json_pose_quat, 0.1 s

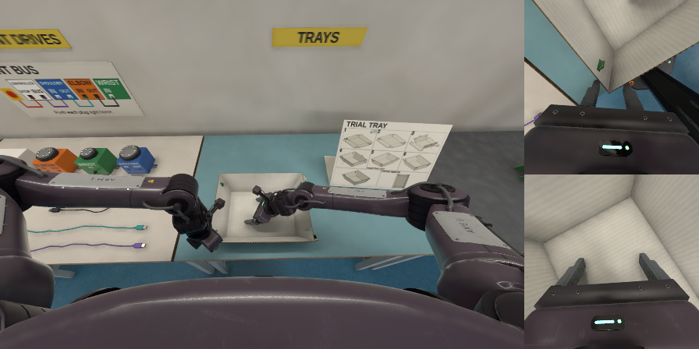R 434 38 18, 24 54 -80, 92 -40 0, 100. L 289 177 86, 0 0 -100, -62 -78 0, 43. Base. Head 0 54. Camera 122 2 705, 59 0 -81, 0 -100 0
{"right": {"position": [0.434, 0.038, 0.018], "rotation": [0.171, -0.796, -0.519, -0.262], "gripper": 0.100}, "left": {"position": [0.289, 0.177, 0.086], "rotation": [0.002, -0.944, 0.329, 0.001], "gripper": 0.043}, "base": [0.000, 0.000, 0.000], "head": [0.002, 0.942]}

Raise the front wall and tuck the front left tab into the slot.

{"right": {"position": [0.433, 0.034, 0.001], "rotation": [0.163, -0.801, -0.518, -0.252]}, "left": {"position": [0.292, 0.172, 0.087], "rotation": [-0.002, -0.945, 0.328, -0.003], "gripper": 0.041}, "head": [0.005, 0.942]}
